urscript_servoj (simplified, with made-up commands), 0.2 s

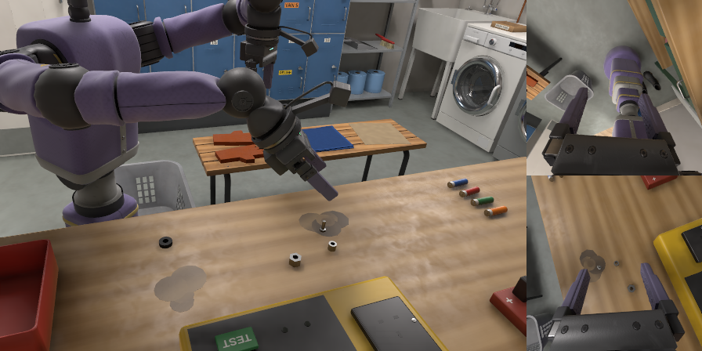R joints 108 24 -97 55 -81 49 2, 586 -78 148, 61 35 -71, 50 -87 0, 68. L joints 115 41 -83 93 -73 109 -124, 373 141 178, 0 0 -100, 0 -100 0, 68. Torso joints 330. Camera 699 -567 452, -33 78 -53, 90 43 6
right: servoj([1.8839, 0.4127, -1.6997, 0.9680, -1.4142, 0.8571, 0.0362])
right: rq_move(0)
left: servoj([2.0146, 0.7135, -1.4462, 1.6317, -1.2818, 1.8943, -2.1579])
left: rq_move(0)
set_torso([0.330])

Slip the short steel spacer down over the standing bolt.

right: servoj([1.9000, 0.4308, -1.6702, 1.0022, -1.4477, 0.8777, 0.0611])
left: servoj([1.9987, 0.7086, -1.3741, 1.6334, -1.2948, 1.9453, -2.1395])
set_torso([0.304])
